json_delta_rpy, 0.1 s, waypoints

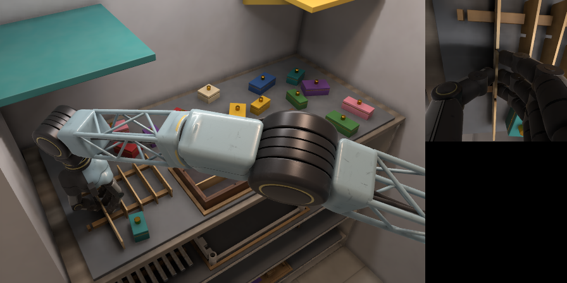R 908 340 52, 6 -14 -99, -31 -94 11, 0, tips 0 -12 176, 30 10 178, 0 10 178, -30 10 178. Camera 316 611 793, 46 -58 -67, -78 -63 0

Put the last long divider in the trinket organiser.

{"arm": {"position": {"x": -20.5, "y": 6.8, "z": 28.7}, "rotation": {"roll": -0.2, "pitch": 0.2, "yaw": 0.0}, "thumb": {"thumb_x": 0.0, "thumb_y": 19.4, "thumb_z": -9.5}, "index": {"index_x": 0.0, "index_y": -10.5, "index_z": -4.7}, "middle": {"middle_x": 0.0, "middle_y": -10.6, "middle_z": -4.6}, "ring": {"ring_x": 0.0, "ring_y": -8.4, "ring_z": -3.5}}}
